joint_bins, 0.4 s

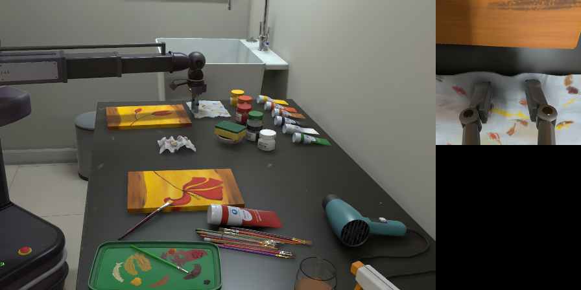R joints -54 169 173 0 -90 1, 534 666 12, 0 0 -100, -80 59 0, 30. Torso joints 458. Camera 1590 -787 666, -49 77 -41, 83 56 5

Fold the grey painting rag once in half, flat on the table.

128 112 112 127 171 129 111 127
